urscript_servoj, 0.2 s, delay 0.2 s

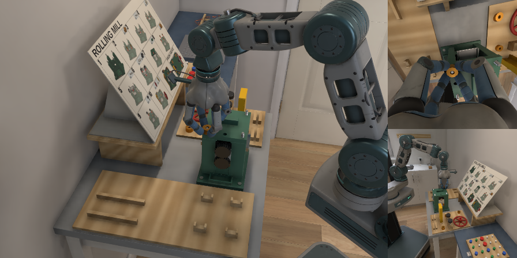R joints -95 78 22 94 2 65 121, 432 276 171, -1 -2 -100, -27 -96 2, 21, tips 0 -21 157, 21 0 157, 0 19 158, -19 0 157. Torso joints 592. Base. Camera -187 835 849, 60 -49 -63, -63 -77 0
servoj([-1.6510, 1.3532, 0.3794, 1.6380, 0.0429, 1.1387, 2.1065])
rq_move(222)
set_thumb([0.000, -0.021, 0.157])
set_index([0.021, 0.000, 0.157])
set_middle([0.000, 0.019, 0.158])
set_ring([-0.019, 0.000, 0.157])
set_torso([0.592])
set_base([0.000, 0.000, 0.0000])

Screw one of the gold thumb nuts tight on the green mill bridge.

servoj([-1.6683, 1.3793, 0.3950, 1.6162, 0.0227, 1.1506, 2.6757])
rq_move(214)
set_thumb([0.000, -0.024, 0.158])
set_index([0.024, 0.000, 0.157])
set_middle([0.000, 0.022, 0.158])
set_ring([-0.023, 0.000, 0.158])
set_base([0.000, 0.000, -0.0001])
